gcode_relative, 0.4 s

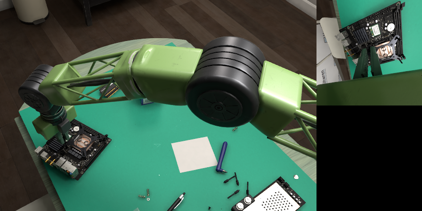R 1133 226 50, 0 0 -100, -12 -99 0, 9. Base. Camera 627 535 884, 31 -54 -78, -85 -52 2

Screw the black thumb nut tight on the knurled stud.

G91 G1 X0.0 Y0.0 Z0.0 A0.0 B0.0 C-35.3 S8.0
